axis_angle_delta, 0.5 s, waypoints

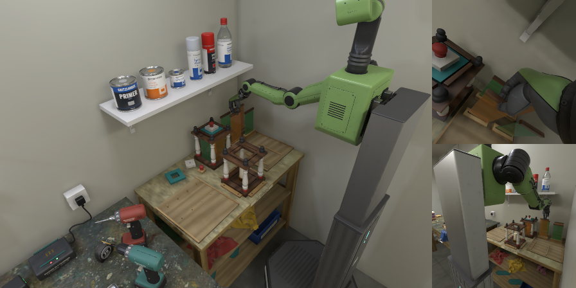R 739 -132 258, -4 -1 -100, 100 7 -4, 7, tips 15 35 124, 23 58 125, 5 57 125, -10 38 59. Base. Camera -280 904 1067, 62 -52 -58, -67 -74 -5

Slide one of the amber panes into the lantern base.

position: -14.8 1.8 4.0; rotation: 0.08 0.99 0.09 16.4; gripper: 0.0; thumb: 0.2 1.9 -0.7; index: -0.1 -0.9 -0.3; middle: 0.0 -1.0 -0.5; ring: 0.0 0.0 0.0
base: 0.0 0.0 0.0
